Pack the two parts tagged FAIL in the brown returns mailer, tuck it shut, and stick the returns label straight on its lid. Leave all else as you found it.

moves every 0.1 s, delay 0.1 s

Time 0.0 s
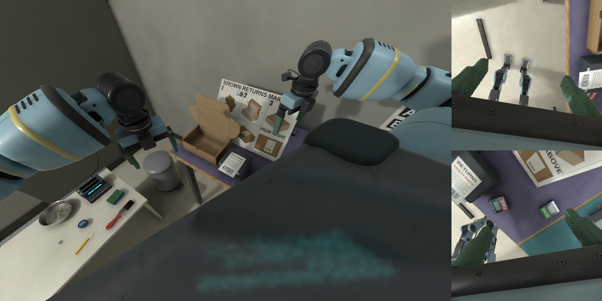C549 R555591355499600499583501555110e620542314 L444595323500600500584500555110e400550261 E467550

hold
R500505500e499514502 L500505500e500512502
R500514500499500499500e495541506 L500516500499500499500e499533505
R500524500498500499500e492560508 L501527499498500499500e498551509
R498526501499500500500e491562507 L500528500e498555510
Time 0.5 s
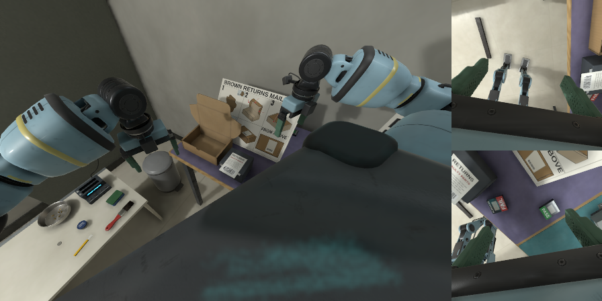C549 R557593351500600498583501555110e621552312 L447598319501600498584500555110e402559258 E467550

R500526500e493554503 L499524501e500552509
R500521500e495544502 L499519500e502546508
R500517499501500500500e496537502 L500515500501500501500e503541508
R500511500501500500500e496531503 L500509501e502532509
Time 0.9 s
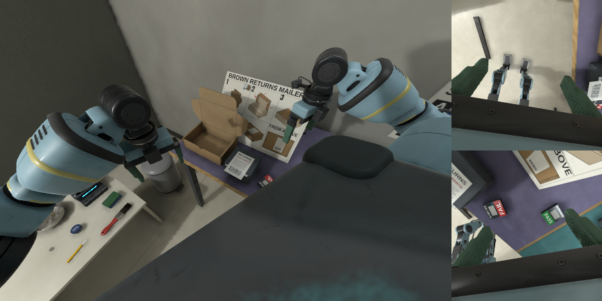C549 R562591344500600498584501555110e623559306 L451597312501600499584500555110e407565254 E467550

R500503500501500501500 L500501501501500501500e500515506
R500498500501500501500
R500499500
hold
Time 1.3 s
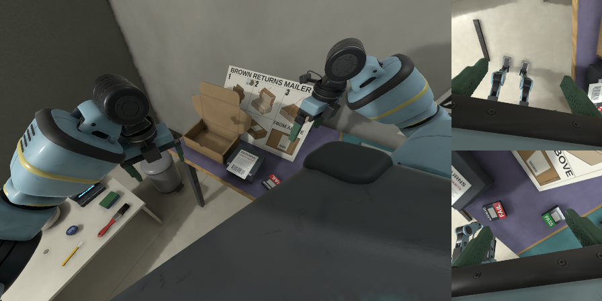C549 R563587342499600500584501555110e624562304 L453591310500600501584500555110e409567254 E467550

L500502500500500500500
R500501501500500500496 L499501500
R506502503501498501500e502504495 L497500498499498498500
R514504506502497502485e505511488 L493499496498495497500e492497496
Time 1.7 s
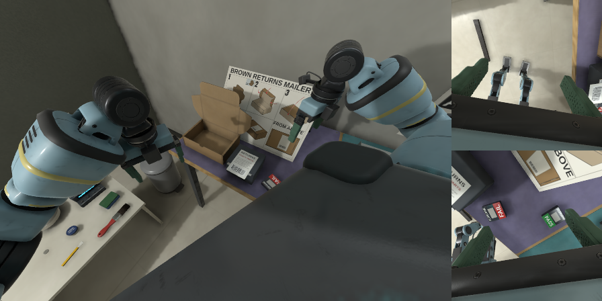C549 R564587342499600500583501555106e624562304 L452592310500600500584500555110e409567254 E467550

R524507511504495504500e508517479 L488497495496492495500e486493493
R533509516506493506488e511517472 L485496493495490492500e482491490
R541512522507492506500e514510469 L481494491493487490500e477489486
R545513528507492506490e514500471 L477493489492484489497e474486483
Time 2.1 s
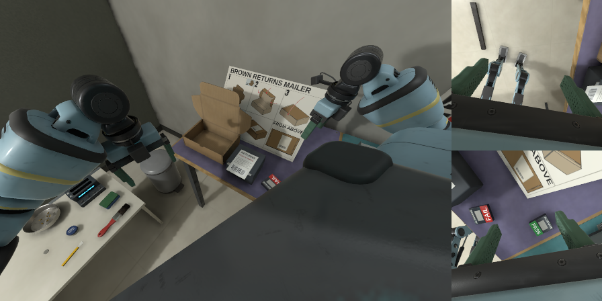C549 R575590348491599506578503562083e627568296 L447590307510599495576496565110e404565251 E467550

R546513533507493505500e509498481 L476493489492483489500e473485480
R544514537506494505494e503501492 L476492489492483489500e474485479
R541516540506494505500e500501501 L476493489491483488500e476486478
R539516543507493506500 L476492490492483488500e478486478
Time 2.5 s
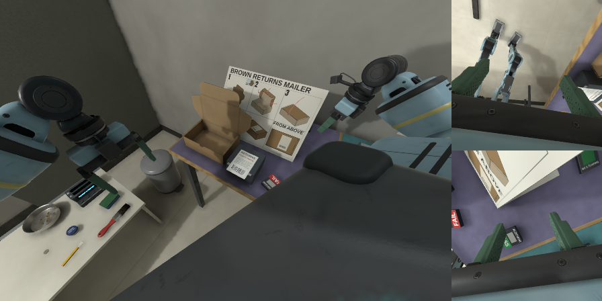C549 R597597364480597515570504571066e631569288 L435586302531594488553494585107e390557241 E467550

R535516545508492506500 L476492491492484488500e482492478
R532517546508491507500 L476493490492484489497
R527516542508491507500 L478493492493485490500
R523514537508493506500 L482494493494488492500
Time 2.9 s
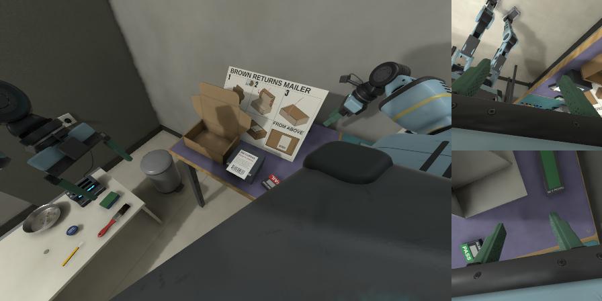C549 R610604381469593520562503579066e629566293 L426584298547587487532496595104e384556234 E467550

R517509528506495504500 L487496495496492494500
R511505519504497502500 L492497497497494496500
R506502510503499501500 L496498498
L498500499499499499500
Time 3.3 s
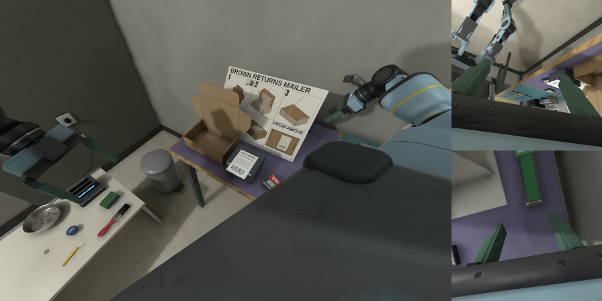C549 R616608391463589525556500583066e626559301 L421582296556582489520500598104e381557229 E467550

hold
hold
R496501496 L494503497503503502497
R492501490500499500500 L485506493506507504492
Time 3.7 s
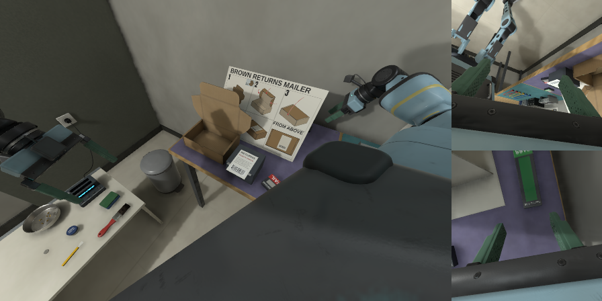C549 R616608391463589526556500583066e626560300 L420582296555582489522499598101e381557228 E467550

R487500482 L474510488510511506500
R483500476500498500503 L465513484514515508493
R479500469499498499500 L457516480518518511500
R476500464499498499500 L451518478520520513492
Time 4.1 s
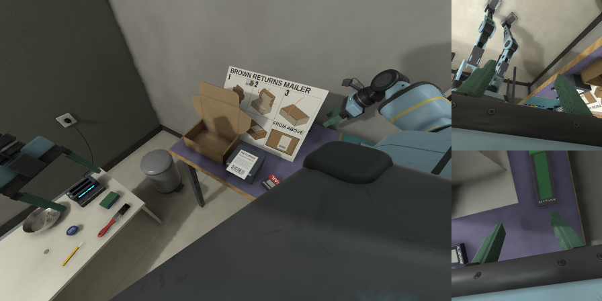C549 R610608383462589525554499584069e628567294 L408587290545589494539486591089e378558222 E467550

R474500461500498500500 L448519478521521513500e485500454
R473501460500497500503e504518469 L448518478521522513493e488499452
R472501460499497500500 L449518478521522513500e491501450
R471500460499497500500 L449517479521522513492e495501449
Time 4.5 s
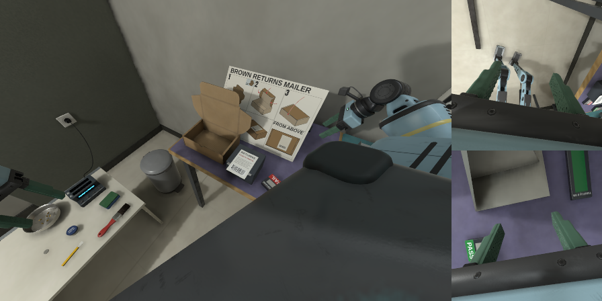C549 R599608366463590524552498586072e630576281 L386594281528595512569472566074e372558202 E467550

R471501459499497500500 L450518479520522513500e498500450
R471500460499496500505 L450516479521522513500
R471501460499492499500 L450517479521523513500
R470500461499488498505 L450516479521522513500
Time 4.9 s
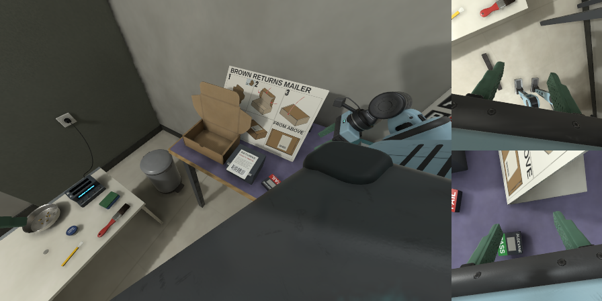C549 R587607348463590522547498588077e631582269 L365602271517593534591473531066e371558180 E467550

R470501463499485497500 L453515480521521512500
R472501466499482496500 L456514481520520512497
R475500471498483497500 L460512482518518512500
R478499475498486497500 L464511484516516511500
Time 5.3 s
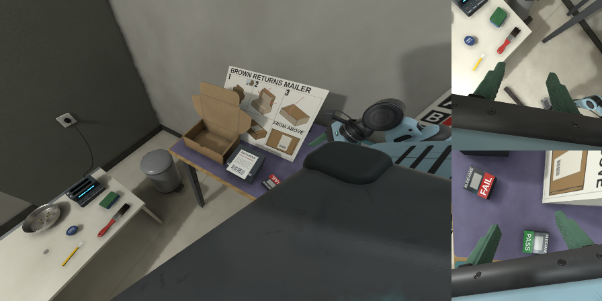C549 R574607332464593511524497597082e631582264 L343608261514581557599489491063e374557164 E467550

R484499481499490498500 L473509488512513508500
R489500487500494499500 L482506492508509505500
R495500494500497500500 L491503496504504503500
hold
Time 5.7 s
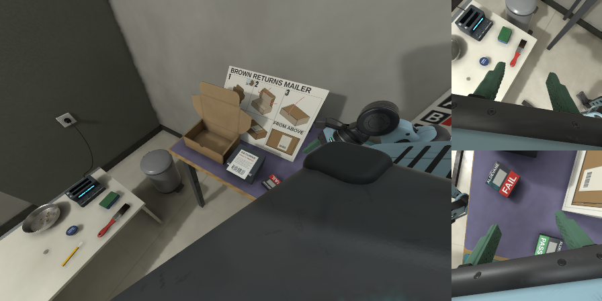C549 R569607326465593508514497599082e632581264 L334611257516574565597499477063e374559163 E467550

R500500500
L500500500500500500500
hold
hold
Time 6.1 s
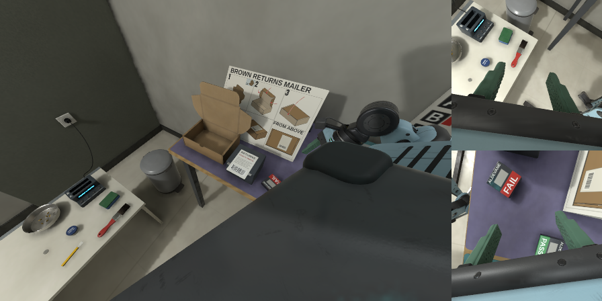C549 R569607326465593507513497599082e631581264 L334611257516574565597500477063e374559163 E467550

B502501495
B508503486
B514506474
B521508462
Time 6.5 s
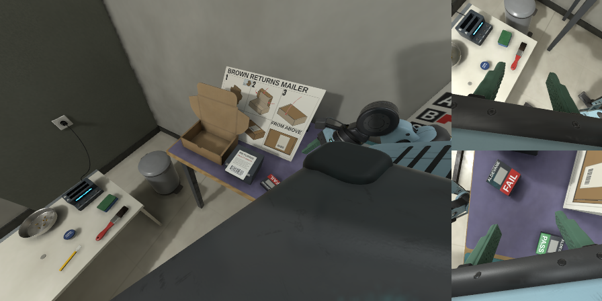C549 R569607326465593508513497599082e631581265 L334611257516574565597500477063e375560162 E467550

B526510451
B531511442
L500500501 B535512434
B539513429
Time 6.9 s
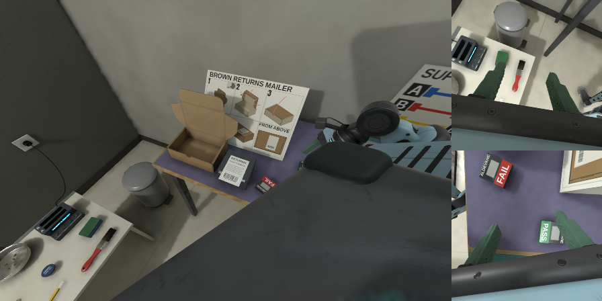C549 R569607326465593508513497599082e632581266 L334611257516574565597500477063e377560159 E467550

B541514425
B542514422
B542514422
B541514424
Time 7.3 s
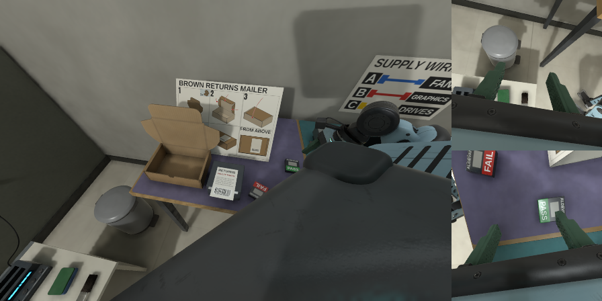C549 R569607326465593508513497599082e632581264 L334611257516574565597500477063e375560163 E467550

B539514427
B536513432
B532511440
B527510449
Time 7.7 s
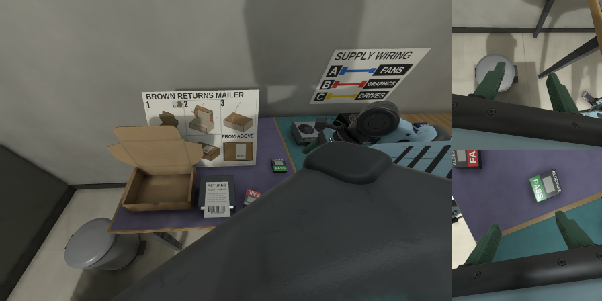C549 R569606326465593507513497599082e632581264 L334611257516574565597499477063e375560163 E467550

B522508458
B516506469
B510504482
B504502492
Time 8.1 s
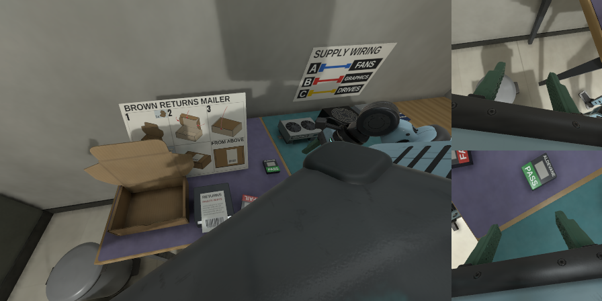C549 R569607325465593507513497599082e632581264 L334611257516574565597500477063e376559162 E467550

B500502494
B498505488
B498509478
B498513468
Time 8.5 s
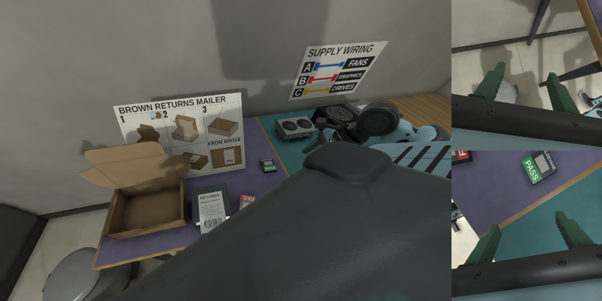C549 R569607326465593507513497599082e631581265 L334611257516574565597500477063e375559162 E467550

B497516459
B496519451
B496521444
B496524438
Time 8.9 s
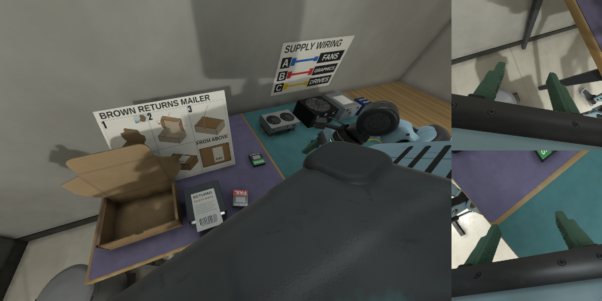C549 R569607326465593507513497599082e631581264 L334611257516574565597500477063e374560163 E467550

B496526433
B496528428
B496530424
B495531421
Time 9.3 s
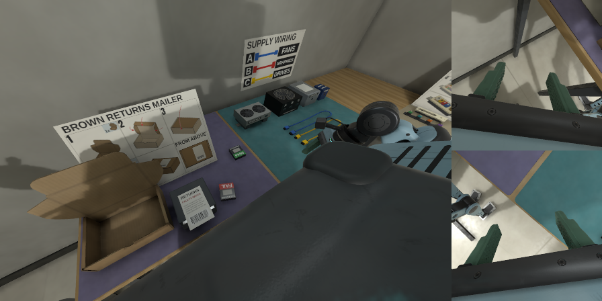C549 R569607326465593507513497599082e631581268 L334611257516574565597500477063e377560160 E467550

B495531419
B495531418
B495532418
B495532419
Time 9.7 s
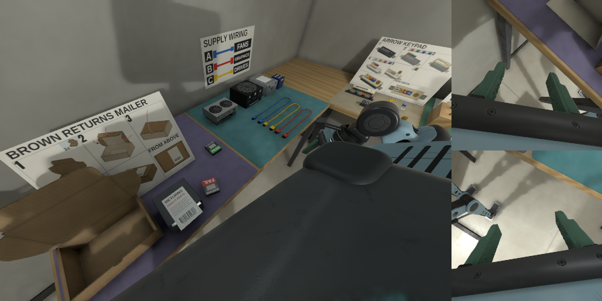C549 R569607326465593507513497599082e631581264 L334611257516574565597500477063e374560163 E467550

B495531421
B496529425
B496527429
B496525434
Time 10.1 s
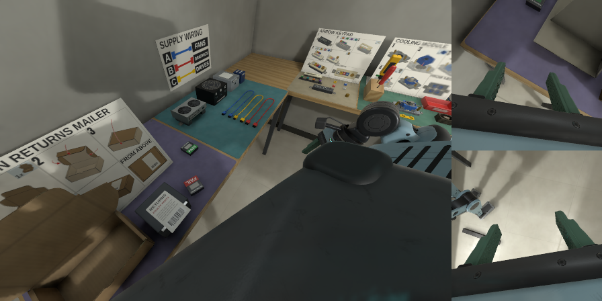C549 R569607326465593507513497599082e631581264 L334611257516574565597500477063e374560163 E467550

B496523440
B496520447
B497517454
B497515462
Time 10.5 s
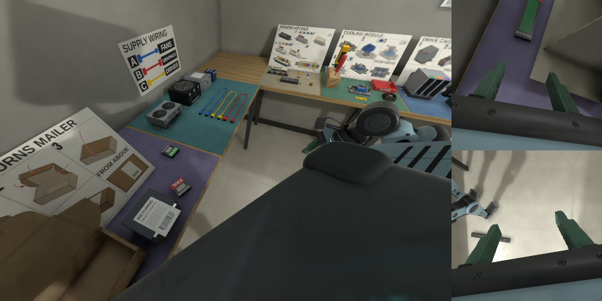C549 R569607326465593508513497599082e632581264 L334611257516574565597500477063e375560164 E467550

B498512471
B498508480
B499504489
hold
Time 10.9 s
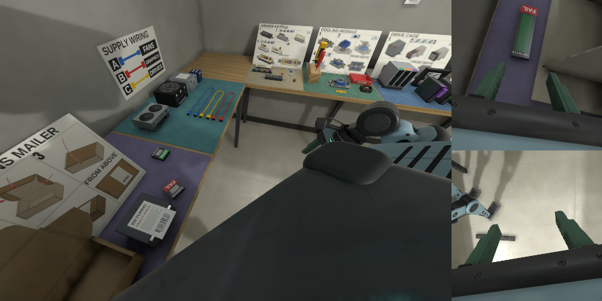C549 R569607326465593508513497599082e632581264 L334611257516574565597500477063e375560163 E467550

hold
hold
hold
L500505504
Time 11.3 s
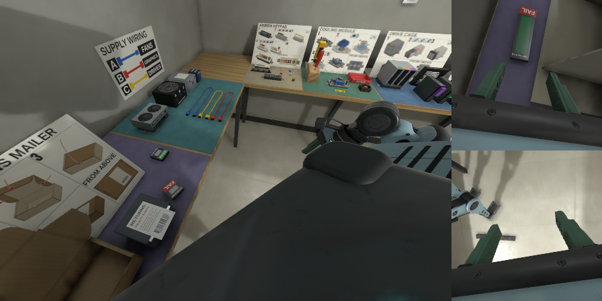C549 R569607326465593507513497599082e631581264 L334611257516574565597500477063e374559163 E467550

L500512510
L500520517
L499525522
L500526522
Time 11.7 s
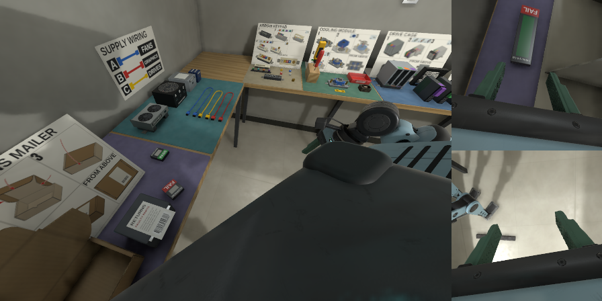C549 R569607326465593507513497599082e631581264 L334619264516574565597500476063e374565170 E467550

L501524520500499500500
L502521518
L503518516
L502515513
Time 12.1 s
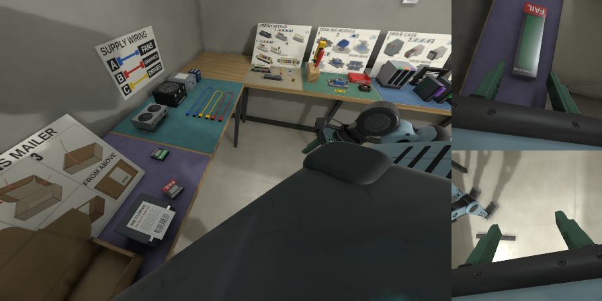C549 R569607326465593507513497599082e631581264 L334627271516574565597499477063e375570177 E467550

L502511510
L501506506
hold
L500500500
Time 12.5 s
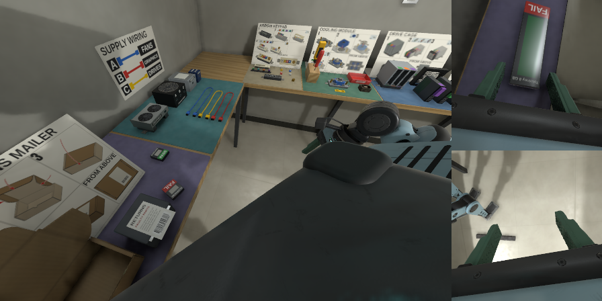C549 R569607326465593507513497599082e631581264 L335631274515574565597500477063e375574182 E467550

L500500500500500500470
hold
hold
hold
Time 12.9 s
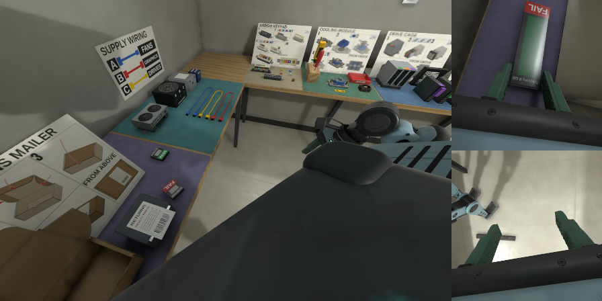C549 R569607326465593507513497599082e631581264 L335631274516574565597500477044e375574182 E467550

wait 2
R500497500 L500496501
R500489501501500501500e500492500 L499486502501500501500e507502501
R499479501e500485501 L498474502e513501504
R499474501501500500500e501480502 L499470500501500501500e514496507
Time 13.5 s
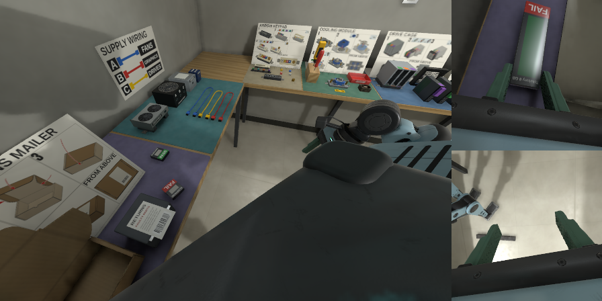C549 R568606327464593508513496599082e631581265 L334629277515574566597501477044e377576184 E467550

R500476500e502479503 L500476499e514494509
R501481499e502480501 L500483499e515493512
R501490499499500500500e502483499 L501495498499500499500e516493516
R501499499498500499500 L502505498e512500512
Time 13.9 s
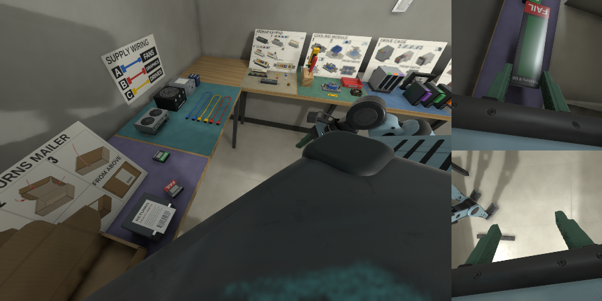C549 R564607334464593509513496599082e627584272 L329630283515573566597501477044e379585195 E467550

L502507499499499499500
hold
L499495501
hold
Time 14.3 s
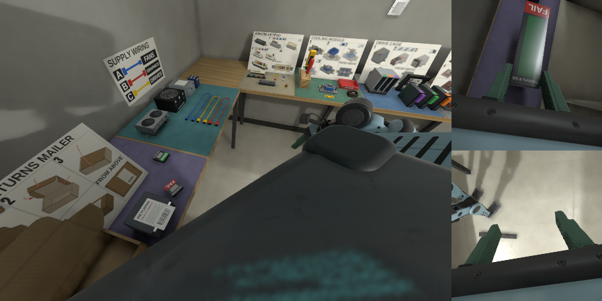C549 R563610335465593507513498599082e627585274 L329635283515574565597500478044e379588198 E467550

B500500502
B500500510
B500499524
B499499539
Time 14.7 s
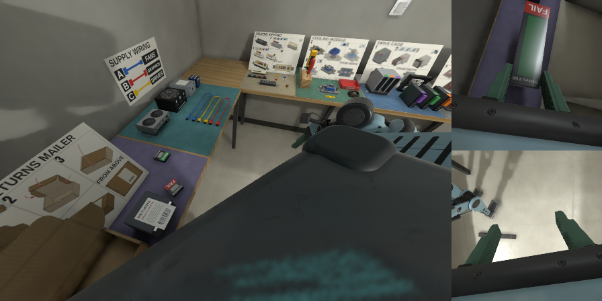C549 R563610335465593507513497599082e626585276 L329635284515574565597500478044e380588196 E467550

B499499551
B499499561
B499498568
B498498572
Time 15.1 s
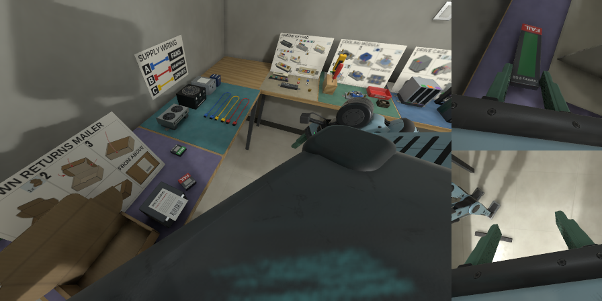C549 R563610335465593507513497599082e627585274 L329634284515574566597500478033e379588198 E467550

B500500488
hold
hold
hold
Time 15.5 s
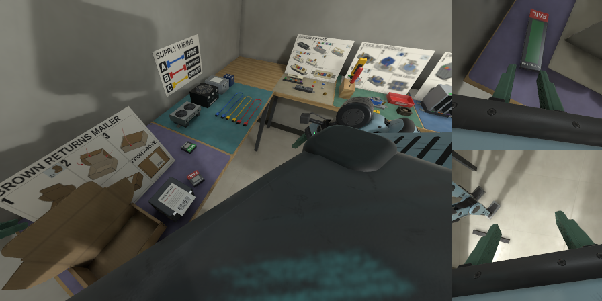C549 R563610335465593507513497599082e627585274 L329634284515574566597500478033e379588198 E467550

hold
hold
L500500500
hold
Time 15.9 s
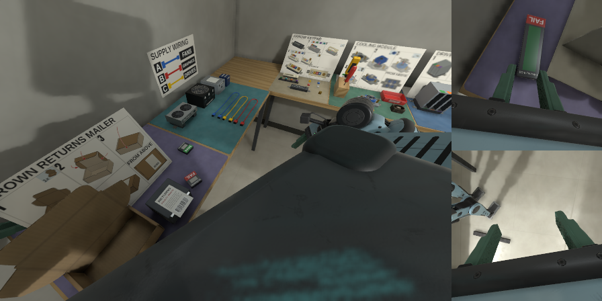C549 R563610335465593507513497599082e627585274 L329634284515574566597500478033e379588198 E467550

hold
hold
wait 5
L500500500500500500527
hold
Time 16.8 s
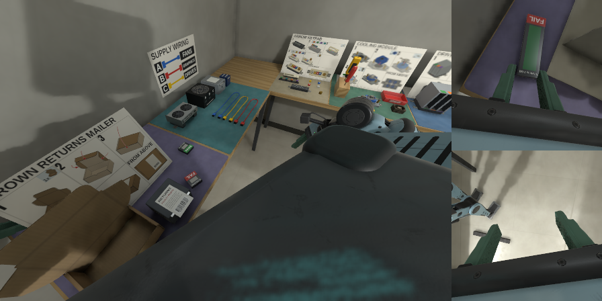C549 R563610335465593507513497599082e627585274 L329634284515574566597500478033e379588198 E467550

hold
hold
hold
L502503503497500501500
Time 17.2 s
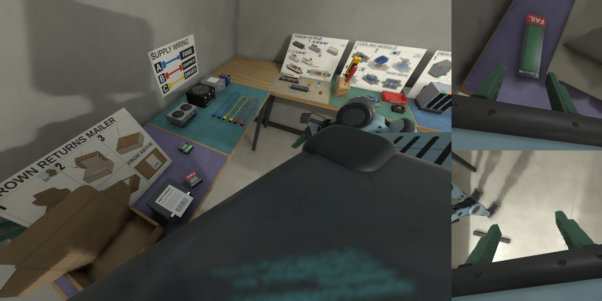C549 R563610335465593507513497599082e627585274 L329634284515574566597500478060e379588198 E467550

L503506506493500501500
L505508509490499502500
L506510510488499503500
L506511510487499503500
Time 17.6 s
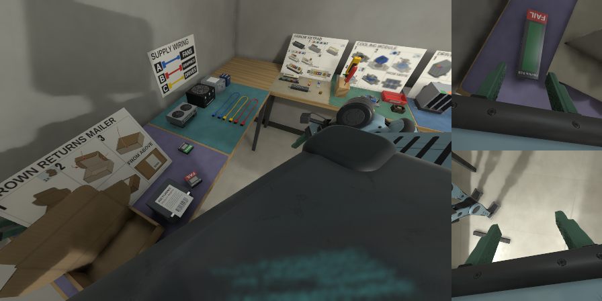C549 R563610335465593507513497599082e627585274 L331637286513581557598500479060e379586203 E467550

L505511511487499503500
L505515511490499503500
L504518511493500502500
L503519509
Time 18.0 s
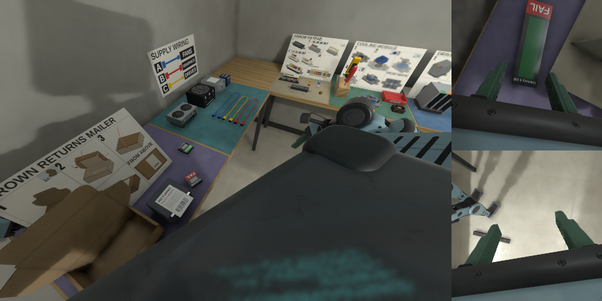C549 R563610335465593507513497599082e627585274 L332642291509589544598500480060e380585210 E467550

L502514508
L501509504
hold
hold
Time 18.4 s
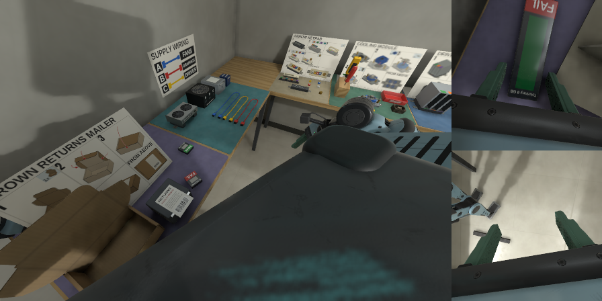C549 R563610335465593507513497599082e627585274 L333648294509591542598500479060e382585217 E467550

L500500499500500500473
hold
L499500500
hold
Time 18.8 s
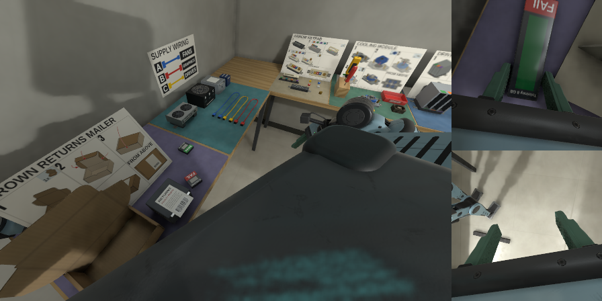C549 R563610335465593507513497599082e627585274 L333648294509591542598500479044e382585217 E467550

hold
hold
E509499
E533498
E565496
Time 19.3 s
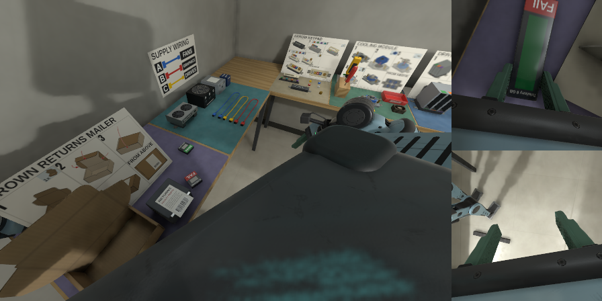C549 R565610334465593508515497599082e627585272 L334648297510591541597500478044e382585219 E468550

E592495
E602494
E590494
E560496
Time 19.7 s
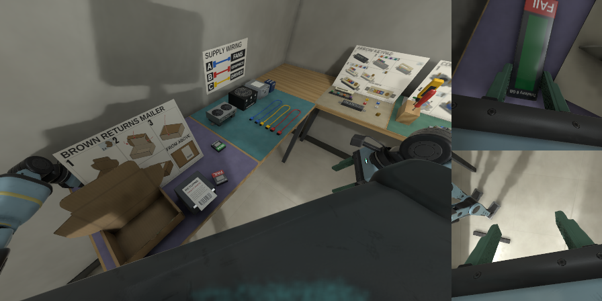C548 R597610303470593520550497587082e634585223 L369649351524591535583500444044e385585262 E489549

hold
hold
hold
hold
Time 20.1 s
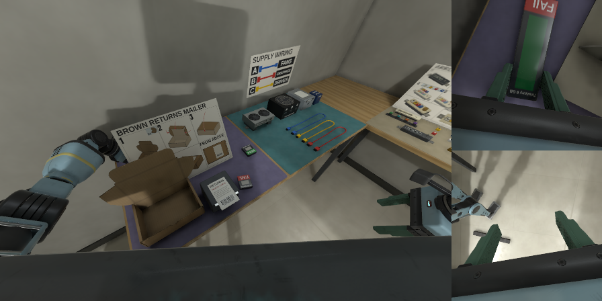C547 R607610287474593524562497578082e631586202 L389649370529591531573500432044e392585279 E498548

hold
hold
L499493498
L496483496
L494470494
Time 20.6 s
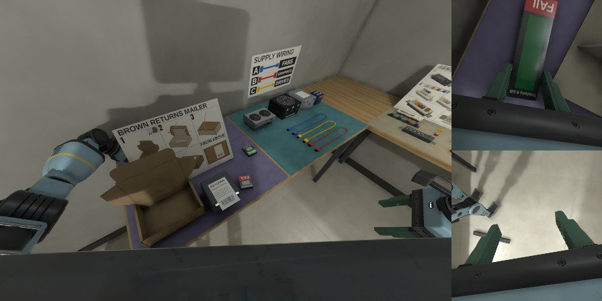C547 R607610287474593524563497578082e631586202 L389646369529591531573500432044e389585277 E498548

L493459492500501500500
L494450492500504500500
L495444492500505500500
L497441493500506499500
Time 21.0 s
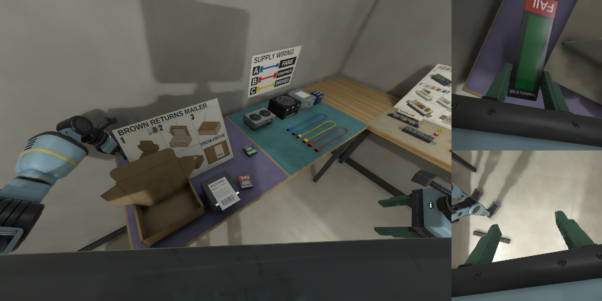C547 R607610287474593524563497578082e631586202 L386625366530591530570501429044e381580273 E498548

L497440493499506499500
L498440493500506500500
L498440493500506500500
L500441491500507500500e493473506
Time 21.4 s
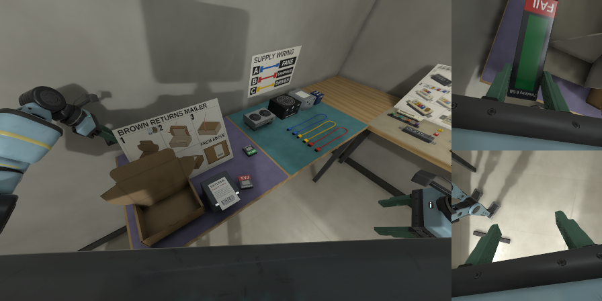C547 R607610287474593524563497578082e631586202 L385603363532591528565501424044e378574274 E498548

L504442489500506500500e494474505
L515451484500505500500e494484500
L528463479500505500500
L540478474e490500489
